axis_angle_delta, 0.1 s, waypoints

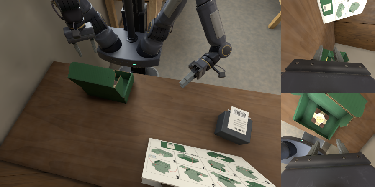R 370 -96 1071, 11 -1 -99, 55 -83 7, 58. L 416 366 988, 70 -61 -36, 27 -24 93, 36. Base. Camera 776 260 1548, -44 -12 -89, -20 98 -4

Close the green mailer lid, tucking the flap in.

right position: 5.8 4.4 6.8; rotation: -0.12 -0.01 0.99 34.8
left position: -0.3 10.2 -0.8; rotation: -0.09 -0.04 1.00 5.0
base: 0.0 0.0 0.0
